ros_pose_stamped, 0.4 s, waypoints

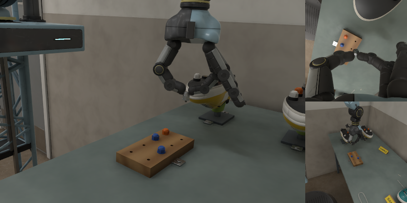R 582 159 936, 1 0 -100, 93 36 1, 5, tips 0 -16 158, 30 109 169, 0 12 160, -30 110 169. Camera 819 -349 1083, -52 80 -30, 83 55 6
pose: {position: {x: 0.5817, y: 0.1592, z: 0.9364}, orientation: {x: 0.564, y: 0.826, z: 0.004, w: 0.003}}
gripper: {position: 0.0048}
thumb: {thumb_x: 0.0000, thumb_y: -0.0160, thumb_z: 0.1581}
index: {index_x: 0.0303, index_y: 0.1093, index_z: 0.1689}
middle: {middle_x: 0.0000, middle_y: 0.0120, middle_z: 0.1603}
ring: {ring_x: -0.0303, ring_y: 0.1098, ring_z: 0.1691}

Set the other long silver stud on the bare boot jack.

pose: {position: {x: 0.5841, y: 0.1989, z: 0.9913}, orientation: {x: 0.163, y: 0.987, z: 0.004, w: 0.001}}
gripper: {position: 0.0000}
thumb: {thumb_x: 0.0000, thumb_y: -0.0127, thumb_z: 0.1560}
index: {index_x: 0.0303, index_y: 0.0998, index_z: 0.1736}
middle: {middle_x: 0.0000, middle_y: 0.0062, middle_z: 0.1572}
ring: {ring_x: -0.0303, ring_y: 0.1113, ring_z: 0.1678}
